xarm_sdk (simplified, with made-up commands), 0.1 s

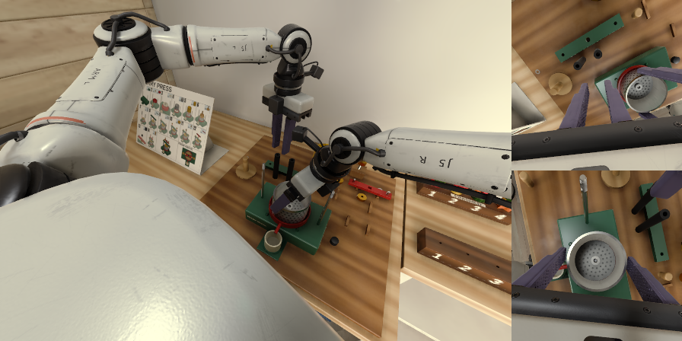R 419 219 129, 3 37 -93, 100 -8 0, 114. L 491 329 205, 0 0 -100, -9 -100 0, 30. Base. Head 46 45. Camera 126 59 550, 49 51 -71, 72 -69 0
right.set_servo_cartesian([419.3, 219.3, 128.8, 179.8, -21.8, 85.5])
right.set_gripper_position(757)
left.set_servo_cartesian([491.2, 329.0, 205.0, -180.0, -0.1, -5.2])
left.set_gripper_position(202)
base.move(0.0, 0.0, 0.0)
head.move(46.1, 44.9)

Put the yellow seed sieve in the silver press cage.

right.set_servo_cartesian([421.1, 213.0, 152.6, 179.8, -21.8, 85.5])
left.set_servo_cartesian([509.8, 325.2, 197.7, -180.1, -1.9, -5.2])
left.set_gripper_position(434)
head.move(46.0, 44.8)
